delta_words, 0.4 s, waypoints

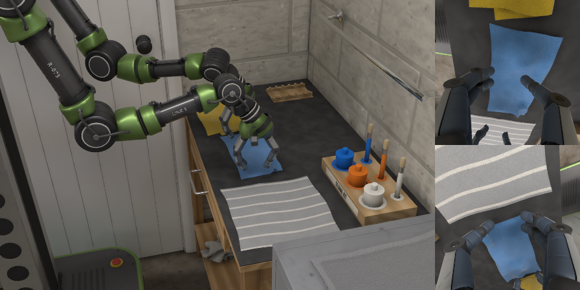R 68 788 1165, -2 100 -1, -100 -2 3, 44, tips 0 -31 145, 12 30 146, -12 30 147. L 33 787 1346, -1 100 -1, 96 2 29, 44, tips 0 31 145, 12 -30 147, -12 -30 146. Base. Camera 1649, -2 53 85, 100 5 0

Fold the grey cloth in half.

R right 1 down 1 near 4 tipaway 0 open 1t500501500i500500500m500501500 L right 1 near 4 tipaway 0 open 1t500500500i500499500m500500500 B500418501
